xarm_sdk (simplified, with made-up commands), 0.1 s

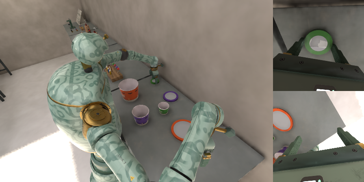R 430 -386 1033, 0 -1 -100, -25 -97 1, 110. L 559 461 779, 0 0 -100, -4 -100 0, 83. Base. Camera 174 -637 1621, 13 76 -63, 96 -27 -12
right.set_servo_cartesian([430.0, -385.6, 1032.9, 179.5, -0.1, -14.7])
right.set_gripper_position(850)
left.set_servo_cartesian([559.2, 461.1, 778.7, 179.8, -0.1, -2.3])
left.set_gripper_position(640)
base.move(0.0, 0.0, 0.0)

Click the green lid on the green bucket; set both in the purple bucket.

left.set_servo_cartesian([558.7, 461.6, 783.1, 179.8, -0.2, -2.2])
left.set_gripper_position(563)
base.move(0.2, 0.0, 0.0)
